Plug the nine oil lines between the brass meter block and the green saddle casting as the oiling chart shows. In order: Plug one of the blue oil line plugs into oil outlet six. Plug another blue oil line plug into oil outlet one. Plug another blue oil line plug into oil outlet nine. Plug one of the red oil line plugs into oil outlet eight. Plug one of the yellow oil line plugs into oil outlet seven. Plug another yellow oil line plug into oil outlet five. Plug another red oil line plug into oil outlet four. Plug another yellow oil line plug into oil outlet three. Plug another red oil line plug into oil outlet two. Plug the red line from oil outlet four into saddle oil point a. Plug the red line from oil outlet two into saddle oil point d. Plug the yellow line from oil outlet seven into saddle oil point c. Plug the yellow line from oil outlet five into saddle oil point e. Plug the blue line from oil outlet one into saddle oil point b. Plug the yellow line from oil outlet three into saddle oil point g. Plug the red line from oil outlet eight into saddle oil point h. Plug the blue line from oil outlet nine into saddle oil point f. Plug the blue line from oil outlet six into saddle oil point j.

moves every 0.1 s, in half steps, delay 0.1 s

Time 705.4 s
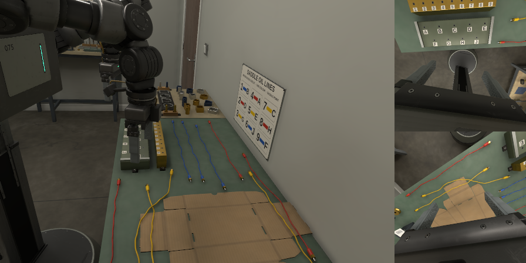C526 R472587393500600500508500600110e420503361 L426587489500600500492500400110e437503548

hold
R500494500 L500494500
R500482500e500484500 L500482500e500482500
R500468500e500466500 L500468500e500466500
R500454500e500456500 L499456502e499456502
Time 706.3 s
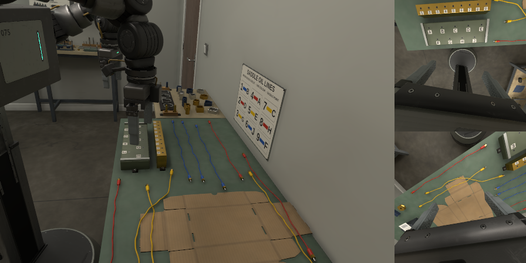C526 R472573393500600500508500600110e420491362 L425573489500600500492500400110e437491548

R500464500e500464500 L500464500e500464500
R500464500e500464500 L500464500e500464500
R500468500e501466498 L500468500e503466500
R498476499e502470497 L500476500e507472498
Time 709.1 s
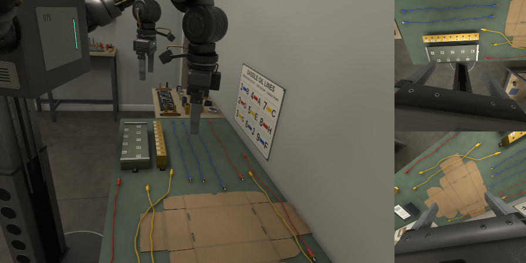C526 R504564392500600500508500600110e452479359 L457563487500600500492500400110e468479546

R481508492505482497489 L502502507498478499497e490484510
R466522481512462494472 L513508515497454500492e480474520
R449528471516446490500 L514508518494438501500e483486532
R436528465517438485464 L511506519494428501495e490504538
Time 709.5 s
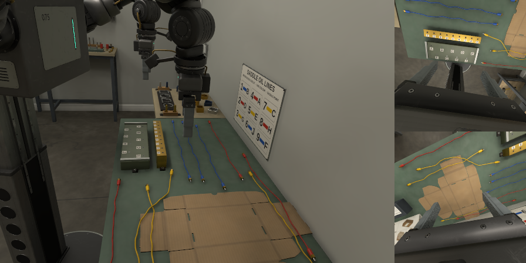C526 R498566389503600506489495599093e448480352 L458564490500600498515498401102e466476548

R427528466516434482500 L507506523494422501500e494512541
R428528469518436481475 L507508526492422501495e492516542
R431530469514436478500 L512510527493420502500e494514541
R437530471513438477484 L515510527492422504495e490516538
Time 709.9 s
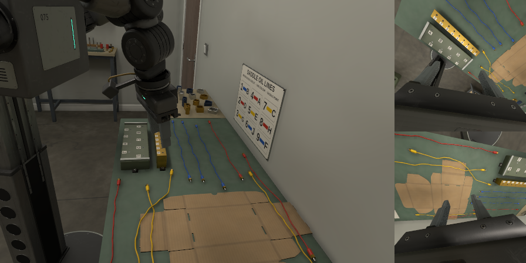C526 R483573382511597522442488580047e433486330 L460566495502600493568494427092e464478557

R444528471510444477500e421556428 L514510524492422504500e490516543
R451522475509454479494 L511510524492422507495e489516540
R461516482508466483500 L511508524492422507500
R471512488504476488500 L513508525492422507495
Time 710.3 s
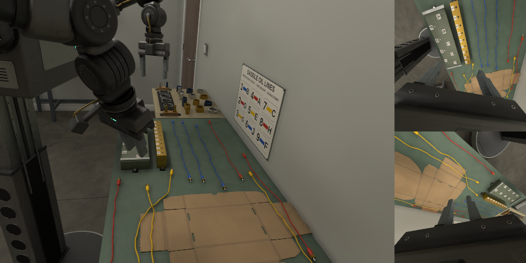C526 R471578376516593534414496551029e416497314 L463568500502599489598495478082e462482566

R482508494501484493500e475526483 L513510528491422508500
R493504499501490496500e488516493 L513510528490424510495
L513510525491424511500
R500500500500500500497 L513508525491424511495
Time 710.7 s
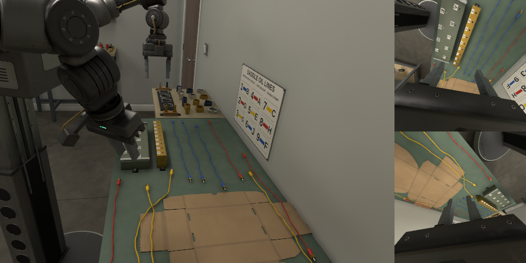C526 R468580375517591537409500541029e410502310 L466570506504599484593503537072e458486575

R500498497500502500497 L511508524491424511500e481514534
L511508524490422513495e478512534
R498500499500500500500 L511508524489424514500e477516536
R499500502 L511508524489424514495
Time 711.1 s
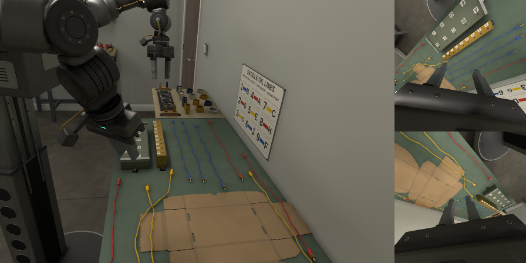C526 R468580374517591537409500542026e409502310 L469572511505598480556514582062e454490583

L513508525490422515500
L513510525489424517495
L511510524488424519500
L511508524488426519495
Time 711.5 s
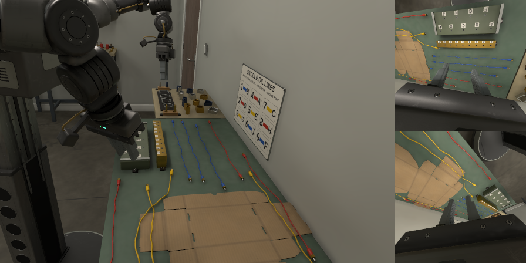C526 R468580374517591537409500541026e409502310 L471574517506596474499526597052e449495591

L511508524488426519500e475514526
L511508524490424520495
L513508525488424521500
L513508525487426523495
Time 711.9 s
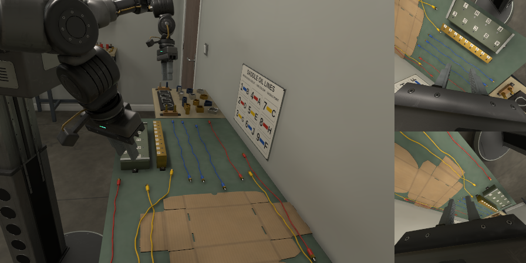C526 R468579374517591537409500541026e409502310 L474576522508595470443529577042e444499597

L513508525487426523500
R500500500 L513508525487426523495
L511508524486426525500e474514520
L513508523486428525497
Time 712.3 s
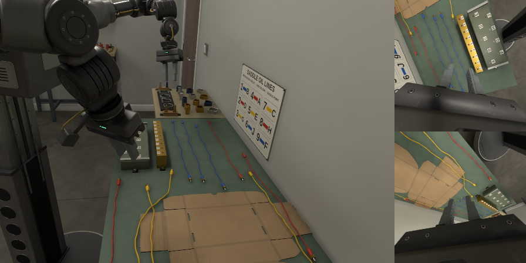C526 R468580374517591537409500541026e409502310 L477578528509593465407521531032e439504603

L511508521487436523500
L508506519490446520500
L507504513492460517500
L505504509494472511500
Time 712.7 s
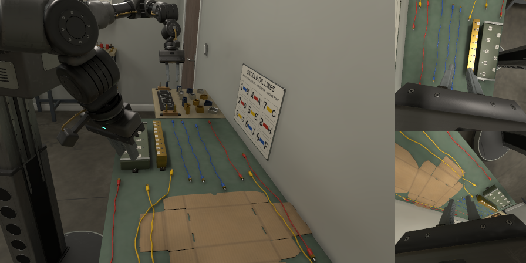C526 R468580374517591537409500541026e409502310 L479579532511592461401505485029e434507606

L503502505497482508500
L500500503499490504497
hold
hold
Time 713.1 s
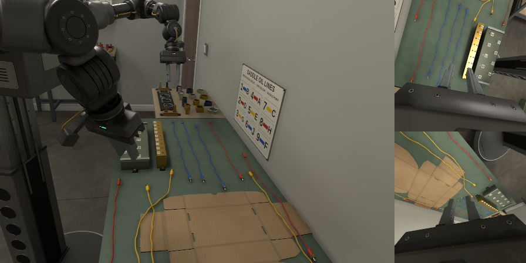C526 R468580374517591537409500541026e409502310 L480580533511591461404500473029e433509607

hold
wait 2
L509520469498500499500
L519540436497502500500e556504468
L527556410496504499500e578510446
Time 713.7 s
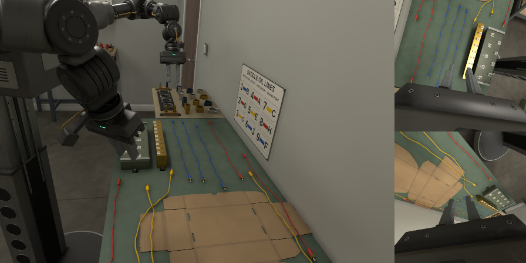C526 R468579375517591537409500541026e409502310 L481581531511591460404500473026e435509606

L533566393496504499500e589522432
L533570386496502499500e592534422
L534568389494502498500e583542417
L532570388494504498500e577546411
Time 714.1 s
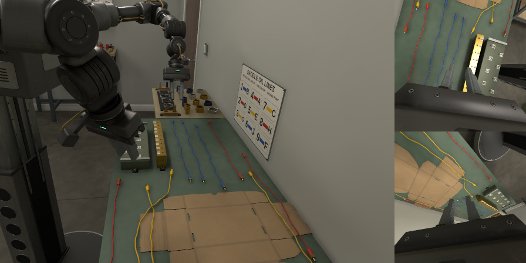C526 R468580374517591537409500542026e409502310 L487595509510590458403499475026e454513591

L532570388494504498500
L533568386
L532568388495502496500
L533568386495502496500
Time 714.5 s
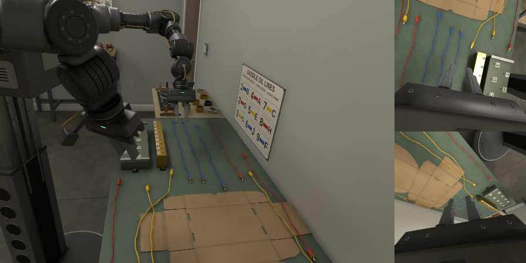C526 R468580375517591537409500541026e409502310 L494611485509588454402499478026e469524570

L532568391494502498500e534558392
L528560403e524546402
L524550417497502498500
L518536438
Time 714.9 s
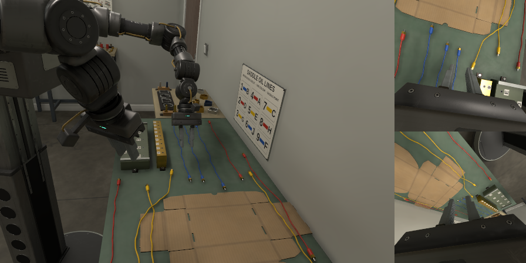C526 R468580374517591537409500541026e409502310 L501625461509587451402499480026e477537548

L513526454
L509516472
L504510485
hold
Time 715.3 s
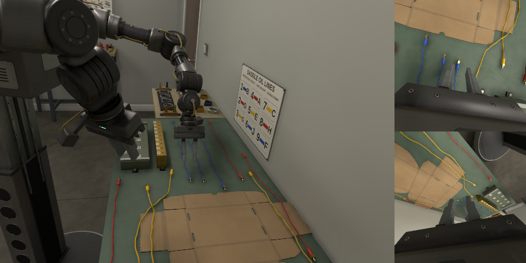C526 R468580374517591537409500541026e409502310 L504631451509586451402500480026e478542537

L501500498
hold
hold
L500510497493500499500
L501520496485500496500
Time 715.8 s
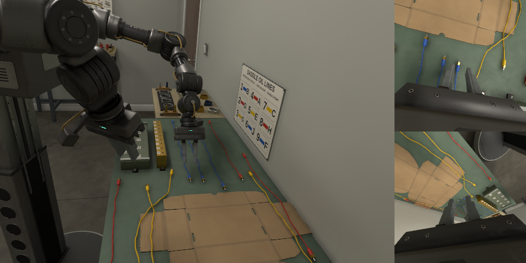C526 R468580374517591537409500541026e409502310 L504632450510586451402500480026e477543536

L500530497478500496500
L501534496474500495500
L499540494474500495500
L499540494478500496500
